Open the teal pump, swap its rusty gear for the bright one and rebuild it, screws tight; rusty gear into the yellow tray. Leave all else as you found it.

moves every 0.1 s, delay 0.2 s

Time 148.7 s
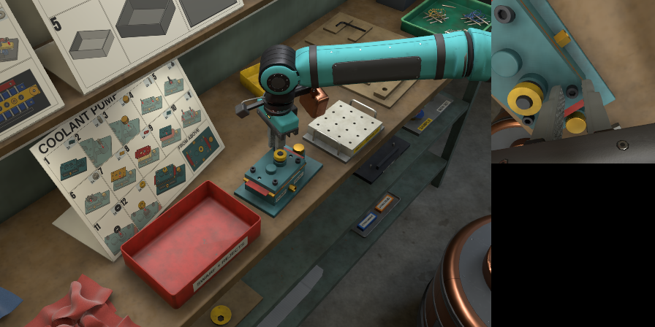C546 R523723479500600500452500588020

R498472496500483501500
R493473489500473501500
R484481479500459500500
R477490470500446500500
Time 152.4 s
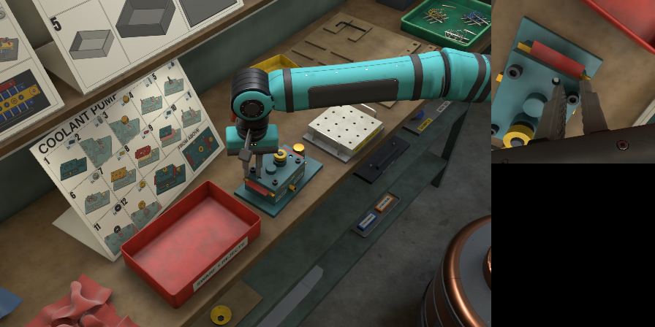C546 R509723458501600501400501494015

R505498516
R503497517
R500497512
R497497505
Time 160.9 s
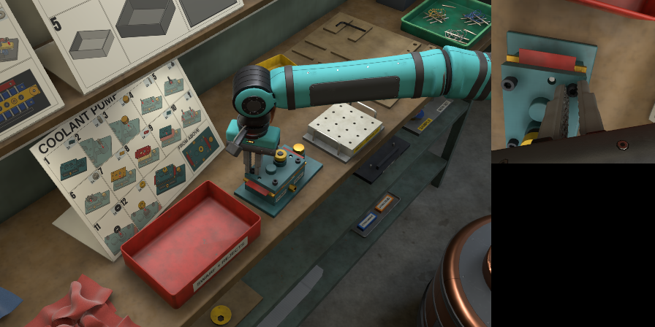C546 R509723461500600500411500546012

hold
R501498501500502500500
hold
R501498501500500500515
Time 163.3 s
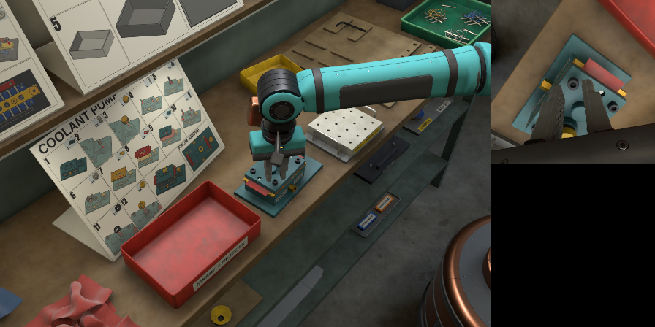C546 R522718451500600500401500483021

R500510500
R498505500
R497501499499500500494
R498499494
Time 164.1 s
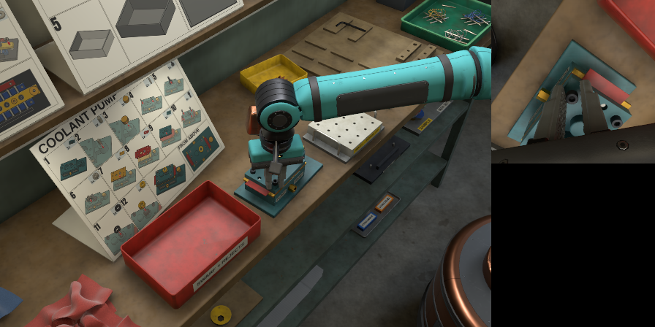C546 R522723448501600500401501483016

R505498512
R503498516
R501498516
R499498512
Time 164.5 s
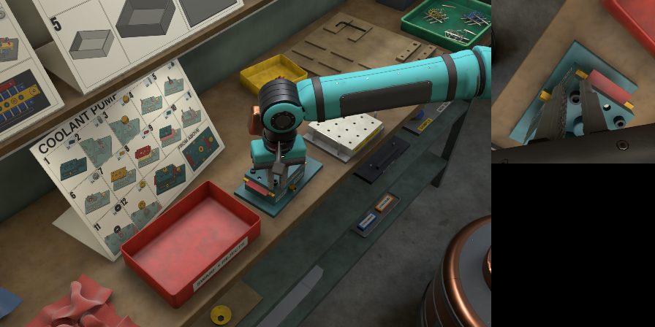C546 R522723450499600500402499483016

R496498505
R496498496
R497498489
R500499485
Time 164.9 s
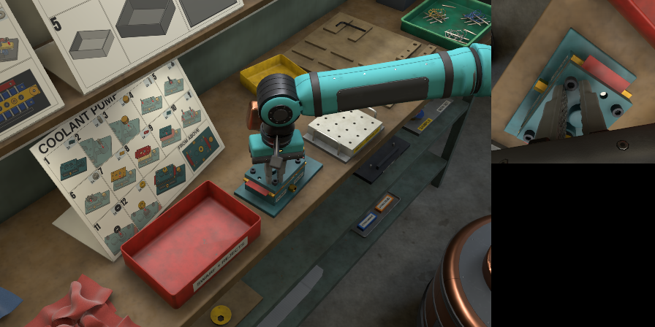C546 R521723453500600500401499483016

R501499484
R503499488
R506498495
R506498504
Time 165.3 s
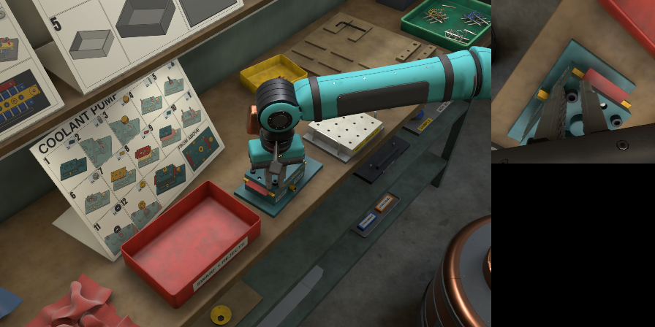C546 R522723448501600500401501483016

R505498512
R503498516
R501498517
R499498512
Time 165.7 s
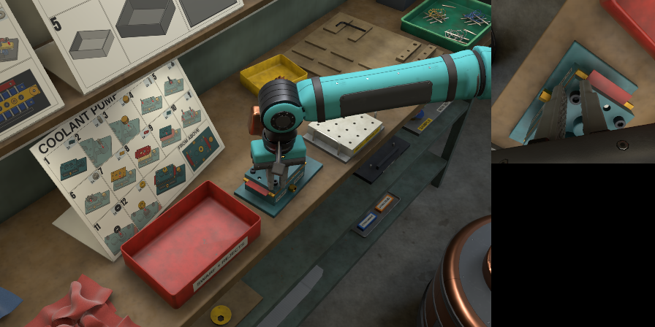C546 R522723450500600500402499483016

R496498505
R496498496
R497498489
R500499485
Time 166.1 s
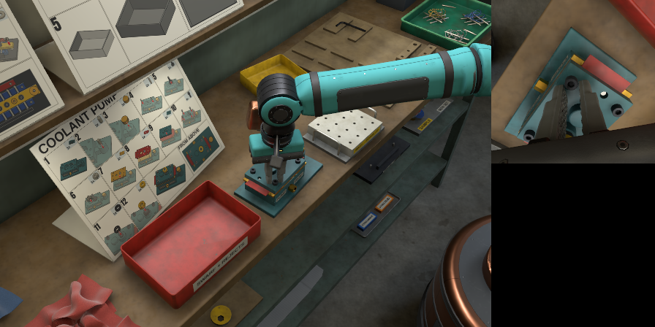C546 R521723453500600500401499483016

R501499484
R503499488
R506499495
R506498504
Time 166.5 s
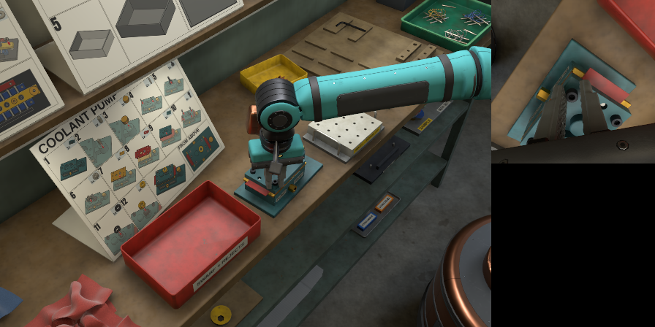C546 R522723448501600500401501483016

R505498512
R503498516
R501498517
R499497512
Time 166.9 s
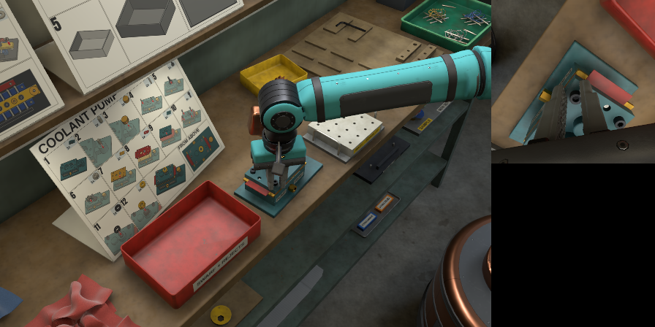C546 R522723450500600500402499483016

R496497505
R496498496
R497499488
R500500485
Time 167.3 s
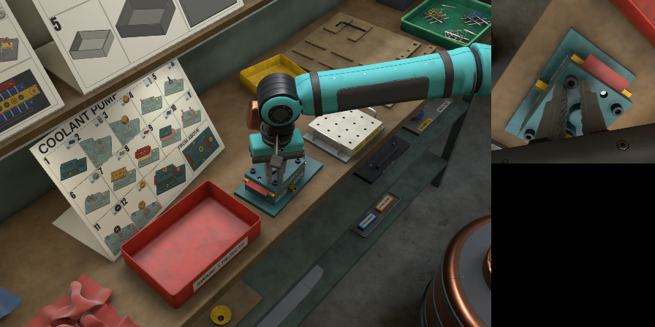C546 R521722453500600500401499483015

R501499484
R503499489
R506499495
R506499504
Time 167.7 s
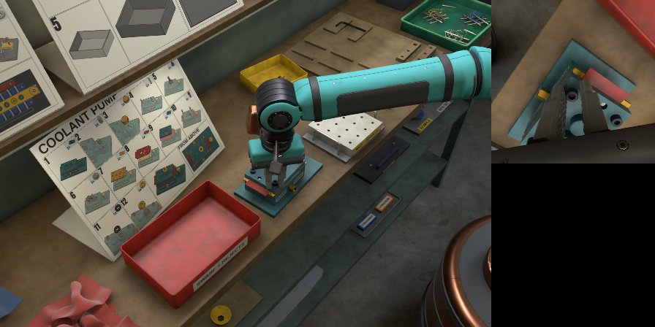C546 R522723448501600500401501483016

R505498511
R502497516
R501497517
R499497512
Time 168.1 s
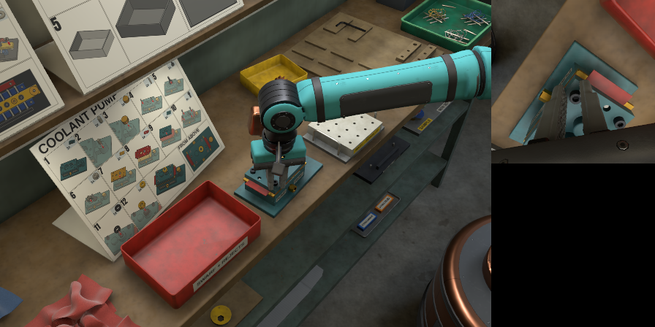C546 R522723450500600500402500483016

R497498505
R496498496
R497499489
R500499485
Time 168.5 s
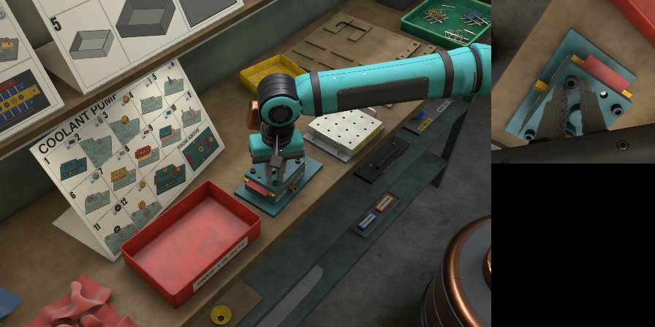C546 R521723453499600500401499483015

R501499484
R503499488
R506499495
R506499504
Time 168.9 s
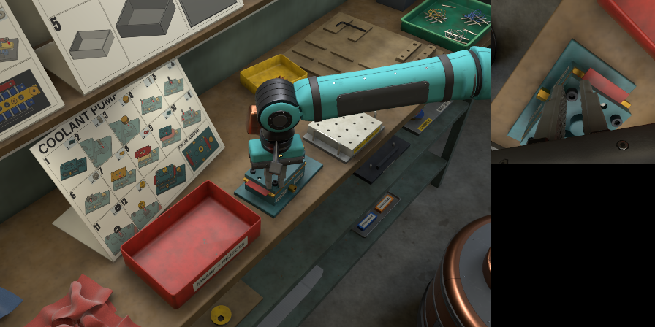C546 R522723448501600500401501483016

R505498512
R502497516
R501497517
R499497512
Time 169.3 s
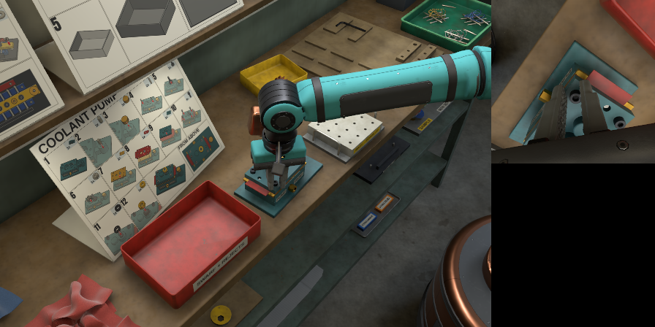C546 R522723450499600500402499483016

R496498505
R496498496
R497499489
R500499485
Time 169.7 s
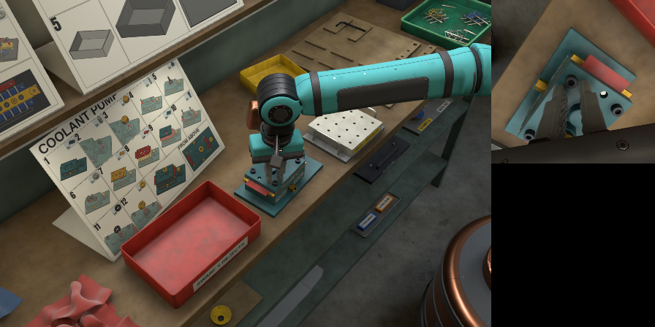C546 R521723453500600500401500483015

R501499484
R503499488
R506499495
R506499504
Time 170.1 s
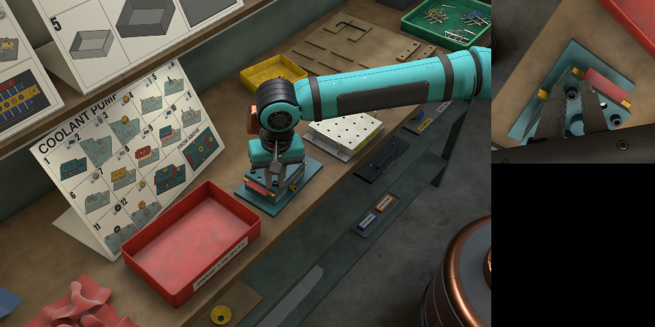C546 R522723449501600500401501483016

R505498512
R503497516
R501497517
R499498511
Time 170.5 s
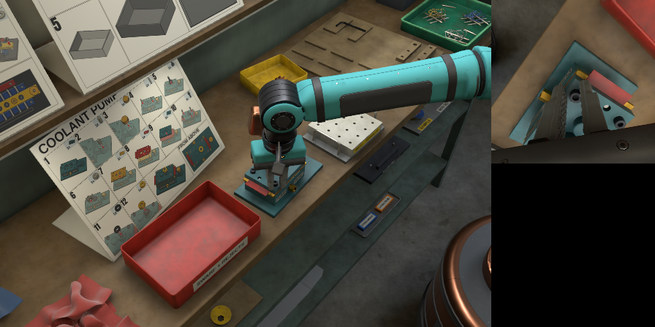C546 R522723451500600500401499483016

R496498505
R496498496
R497498490
R499499490
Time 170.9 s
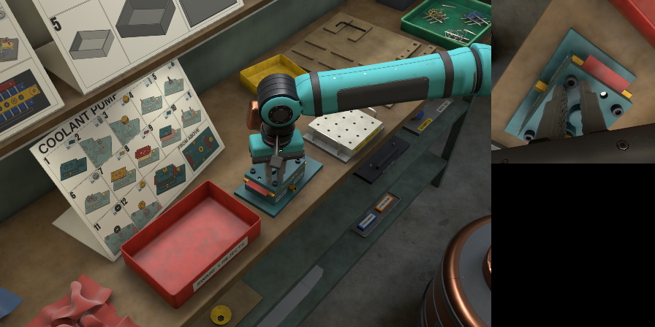C546 R521723453499600500401499483016

hold
hold
hold
R499499493
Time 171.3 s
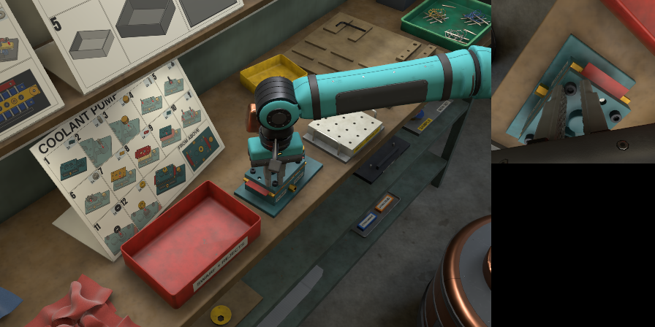C546 R521723451501600500401501483016

R501499488
R504498489
R506498494
R506498503
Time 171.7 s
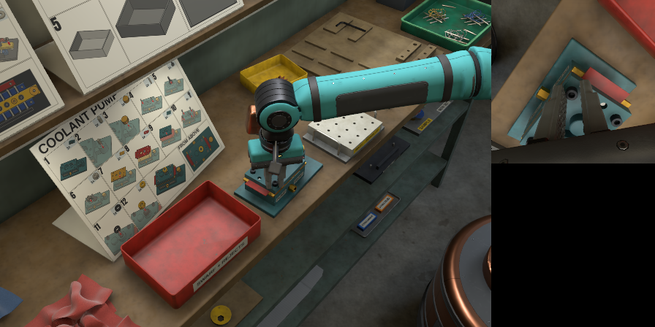C546 R522723449501600501401501483016

R505498511
R502498516
R501498517
R499498512
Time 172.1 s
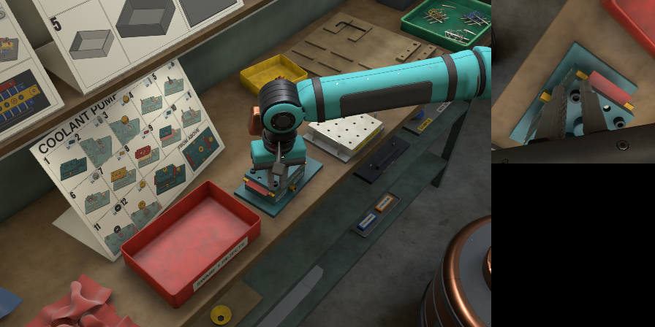C546 R522723450499600500402499483016

R496498505
R496498497
R497499490
R502499490
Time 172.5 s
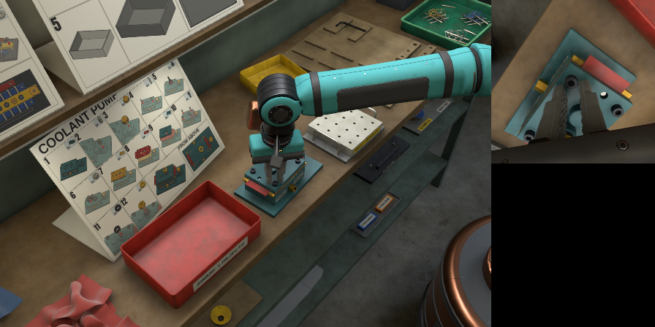C546 R521723453500600500401499483016

R504499492
hold
R503498499499500500485
R502498500
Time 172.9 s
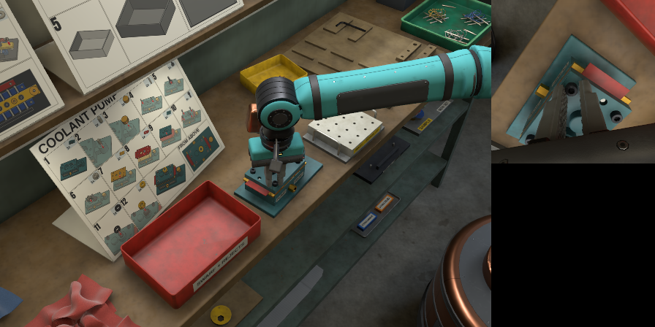C546 R521723451500600500401500483015

R502498501500500500500
hold
R501498501500504501500
R501498501500523501500
R501498500500545500500
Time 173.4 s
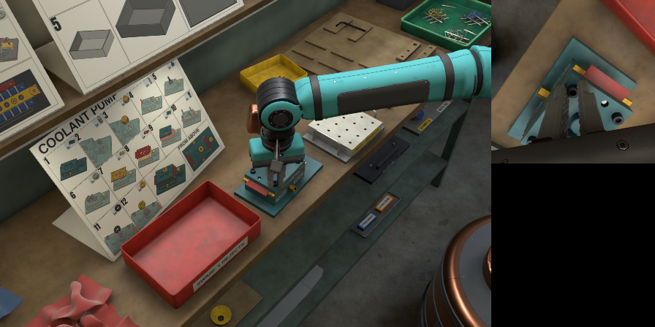C546 R522723450500600500401500483012

R501498500500561500500
R501498500500564499500
R501498500500548500500
R500498501500526500500
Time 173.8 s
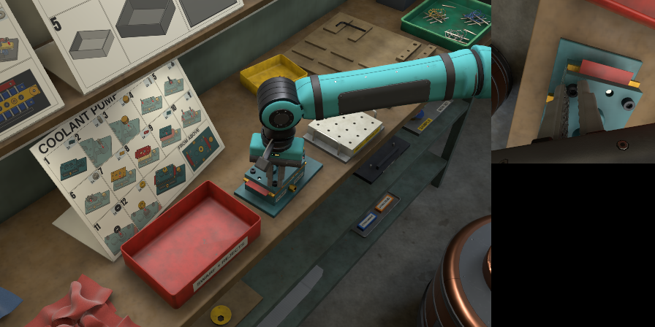C546 R522723451500600500407500536011

hold
hold
hold
R501498501500500500500
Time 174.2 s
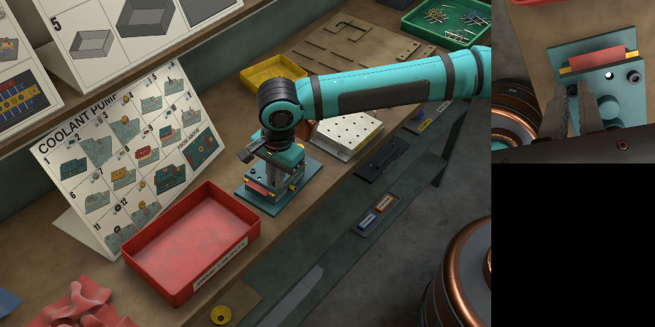C546 R522723450500600500423500564012

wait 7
R501498501500500500514
R501498501500500500509
hold
hold
